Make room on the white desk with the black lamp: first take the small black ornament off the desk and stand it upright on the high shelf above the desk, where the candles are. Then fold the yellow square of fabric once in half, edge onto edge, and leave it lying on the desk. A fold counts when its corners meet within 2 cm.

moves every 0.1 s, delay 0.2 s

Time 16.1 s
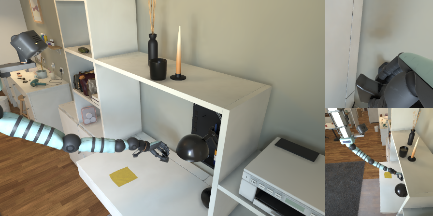C527 R507715514577557472534500594022t515525624i522562626m505562626r489555622l470556609e384662478

R500499500
hold
hold
hold
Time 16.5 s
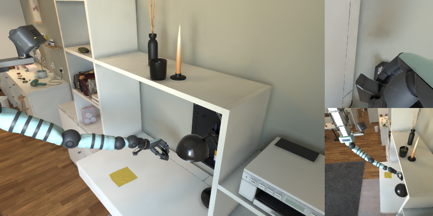C527 R507714514577557472534500594022t515525624i522562626m505562626r489555622l470556609e384660478

R496486500499503500500
R492473500499507499500
R485467499499507499500
R481463497499505498500
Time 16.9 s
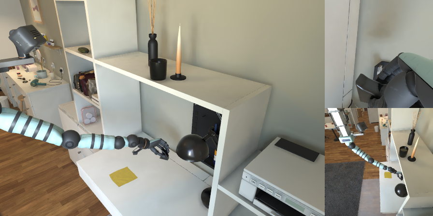C527 R506709514576557469537501593022t515525624i522562626m505562626r489555622l470556609e380665479

R478459495499503497500
R474454493499502497500
R472449491499502496500
R470449489499502494500
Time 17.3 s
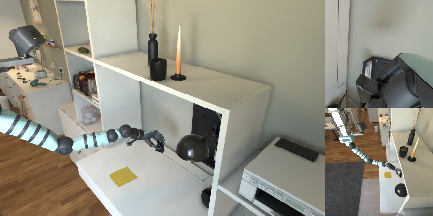C527 R495690512576554463543500590022t515525624i522562626m505562626r489555622l470556609e370675479

R470449489499501494500
R470448489500501494500
R472447489502502493500
R472448490503502492500
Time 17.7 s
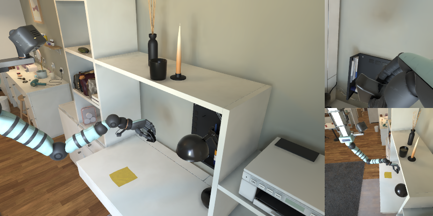C527 R482667507580547462545497589022t515525624i522562626m505562626r489555622l470556609e363681478

R471448492503501492500
R471448494504500492500t503527491i498481492
R471447496505500491500
R471447497505500490500
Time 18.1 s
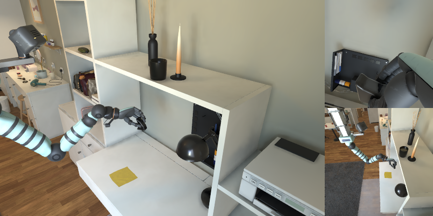C527 R470647504584540463545488589022t515525624i522562626m505562626r489555622l470556609e360682480

R472447499506499490500
R473447501506498490500
R474446503505497489500
R475446505504497488500
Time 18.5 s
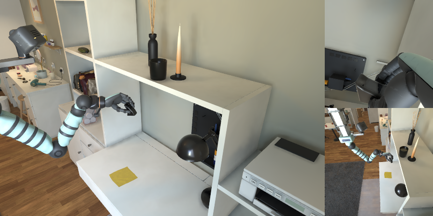C527 R457623503590530468540473588022t515525624i522561626m505562626r489555622l470556609e362678487

R477446507504497487500
R479446510503496488500
R483446513501496489500
R488445519500497489500
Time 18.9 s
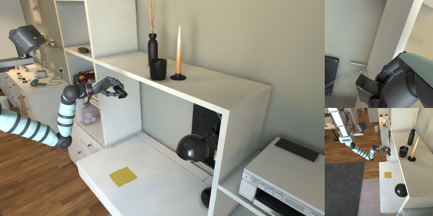C527 R446599506596515475529461587022t515525624i522561626m505562626r489555622l470556609e367669497

R493448525499497492500
R501453533498496496500
R507458540498495499500
R512467546497495503500
